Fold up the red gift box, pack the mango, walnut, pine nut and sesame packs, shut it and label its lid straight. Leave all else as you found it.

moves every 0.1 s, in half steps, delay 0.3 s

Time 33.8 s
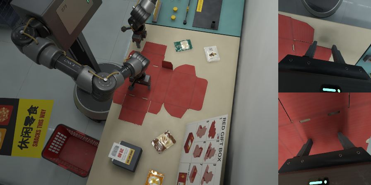C566 R473819400500600500405500531085e441723357 L471816472500600500531500595050e516723505

L498504482
L497496485
L502490492
L502484496
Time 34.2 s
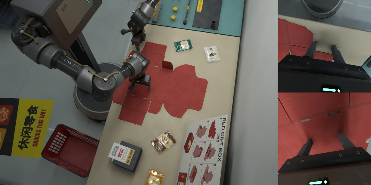C566 R473819400500600499405500531085e441723357 L470820470500600500531500595050e515726504

L501480494
L501472490
L497466485
L496464479e502454463
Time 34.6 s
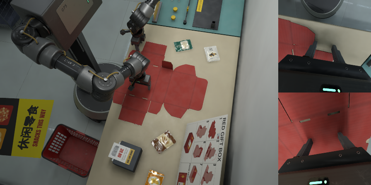C566 R473819400500600499405500531085e441723357 L470817469500600500531500595049e515724503

L494464473e500444452
L490464463e496446447
L488466453e490464449
L486474447e485478448
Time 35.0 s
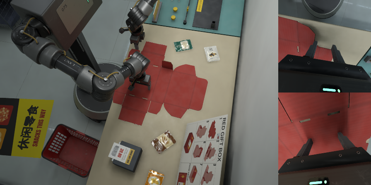C566 R473819400500600499405500531085e441723357 L469810467500600500531500595048e516716497

L483484442e483484444
L484492443
L485498445
L486506447
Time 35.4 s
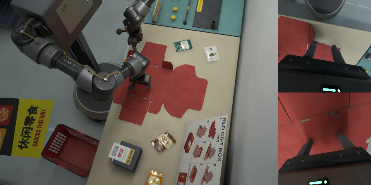C566 R473819400500600499405500531085e441723357 L466805458500600500531500595049e513710487

L486514449
L488524453
L489534457
L491538465
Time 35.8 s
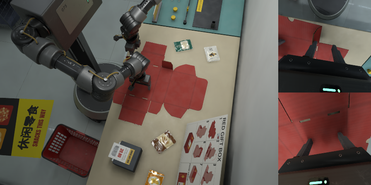C566 R473819400500600499405500531085e441723357 L463805448500600500531500595050e509711477

L495536474
L497536481
L498536487
L499530491
